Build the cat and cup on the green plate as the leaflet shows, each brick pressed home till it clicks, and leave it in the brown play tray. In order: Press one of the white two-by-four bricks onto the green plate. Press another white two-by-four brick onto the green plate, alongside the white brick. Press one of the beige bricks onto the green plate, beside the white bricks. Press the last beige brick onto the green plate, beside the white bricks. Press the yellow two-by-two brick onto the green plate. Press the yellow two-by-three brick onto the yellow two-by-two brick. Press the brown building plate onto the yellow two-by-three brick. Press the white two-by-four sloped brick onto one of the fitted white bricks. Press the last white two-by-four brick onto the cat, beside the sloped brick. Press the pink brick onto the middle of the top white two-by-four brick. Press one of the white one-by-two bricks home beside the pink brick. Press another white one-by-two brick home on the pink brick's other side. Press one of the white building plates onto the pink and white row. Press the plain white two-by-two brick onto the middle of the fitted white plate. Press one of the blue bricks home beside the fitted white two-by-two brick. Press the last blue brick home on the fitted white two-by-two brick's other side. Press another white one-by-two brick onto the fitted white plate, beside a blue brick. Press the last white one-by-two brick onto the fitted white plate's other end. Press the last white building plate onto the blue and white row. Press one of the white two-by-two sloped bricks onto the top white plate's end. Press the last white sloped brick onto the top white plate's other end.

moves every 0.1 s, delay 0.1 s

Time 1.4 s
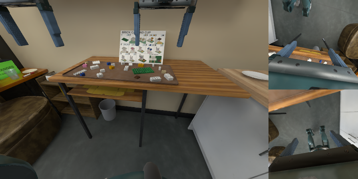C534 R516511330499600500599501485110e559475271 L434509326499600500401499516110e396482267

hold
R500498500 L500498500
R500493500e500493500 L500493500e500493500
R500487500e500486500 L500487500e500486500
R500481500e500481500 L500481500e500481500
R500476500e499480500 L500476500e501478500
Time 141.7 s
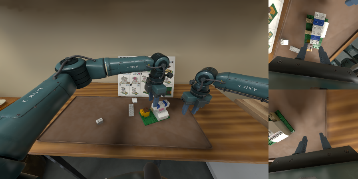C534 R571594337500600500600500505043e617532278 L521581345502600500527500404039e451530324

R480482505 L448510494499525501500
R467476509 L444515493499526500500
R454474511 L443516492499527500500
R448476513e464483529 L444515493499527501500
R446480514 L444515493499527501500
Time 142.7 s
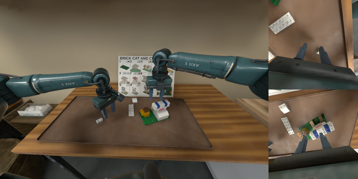C535 R524579349501600500600500505043e585524301 L462595337500600500436500423042e396538309

R451525512 L471508495500514500500
R456534512 L483505498500509501500
R460537511 L491503500499505501500
R468532509 L495501500
R478522507 L498500500500500500500
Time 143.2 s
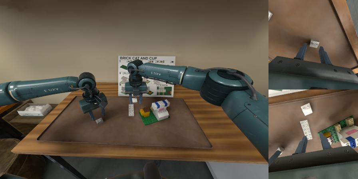C535 R499594354500600499600500505043e559532307 L450598335500600500422500438042e385539299

R487513504
R493508502
R497504501
hold
hold
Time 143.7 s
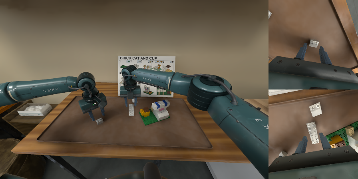C535 R493599356500600500600500505043e550537308 L450598335500600500422500438042e385540299

hold
hold
R500507498
R501515496
R501519497
R500518499
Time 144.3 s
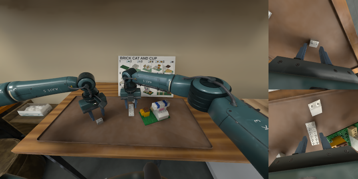C534 R494603355500600500600500505043e551538308 L450598335500600500422500438042e385539299

R499512500
R500506500500500500460
R500502500500500500460
R500501500500500500460
R500500500500500500466
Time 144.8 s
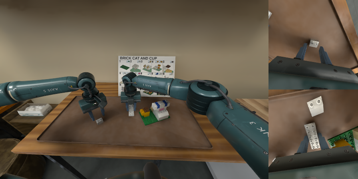C534 R494608355500600500600500505032e551541308 L450598335500600500422500438042e385540299

hold
hold
R500498500
R500490500
R501479500500501501500
R508469498500507500500e510478500
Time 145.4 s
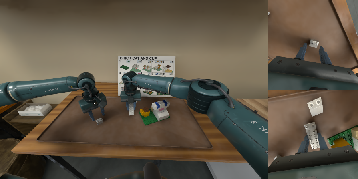C535 R494605355500600500600500505031e551540308 L450598335500600500422500438042e385539299

R517464497500515500500
R527464495500524500500
R535467494499530500500
R538469494499533500500
R539472493500533500500
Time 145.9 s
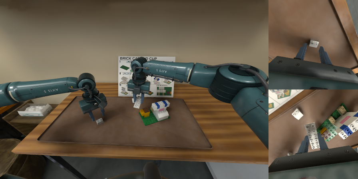C535 R507587353500600500594500466031e564529307 L450599335500600500422500438042e385540299

R538481493500533500500
R538490494500534500500
R538498494500534500500
R537501494500532500500
R529502495499525499500
